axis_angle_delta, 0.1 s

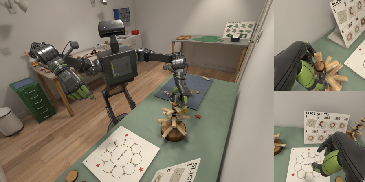R 521 -299 378, 1 43 -90, 100 -1 1, 18, tips 15 23 124, 15 70 125, 6 43 75, -10 40 66, -21 39 60. L 627 74 214, -1 -45 -89, -100 3 0, 24, tips 16 -19 107, 17 -73 108, 6 -43 72, -10 -41 64, -21 -40 58. Base. Camera 1014 -321 671, -76 36 -55, 48 87 -9

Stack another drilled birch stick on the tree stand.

right position: 0.0 0.0 0.0; gripper: 1.8; thumb: 0.0 0.0 0.0; index: 0.0 0.0 0.0; ring: 0.0 0.0 0.0; little: 0.0 0.0 0.0
left position: 0.0 0.0 0.0; gripper: 2.4; thumb: 0.0 -0.1 0.0; index: 0.0 -0.2 0.0; middle: 0.0 0.0 0.2; ring: 0.0 0.0 0.1; little: 0.0 0.1 0.1
base: 0.0 0.0 0.0
